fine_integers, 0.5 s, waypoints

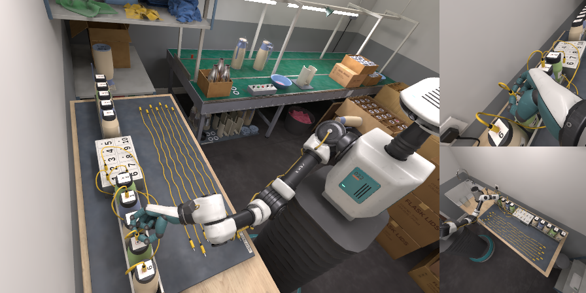R 720 -250 232, 81 21 -55, 25 -97 0, 1, tips 17 36 106, 19 58 107, 7 45 62, -10 43 56, -22 42 51. Base. Camera 792 17 870, -54 -50 -68, -80 57 21
72038,-24971,23249,-26437,-3301,-14303,62,1672,3574,10647,1900,5802,10726,676,4471,6241,-1007,4268,5597,-2198,4215,5078,0,0,0

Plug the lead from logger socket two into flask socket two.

72000,-24926,22048,-26400,-3284,-14343,0,1763,4118,10398,1980,5274,10435,677,4479,6243,-1055,4218,5647,-2162,4216,5077,-2,-21,0
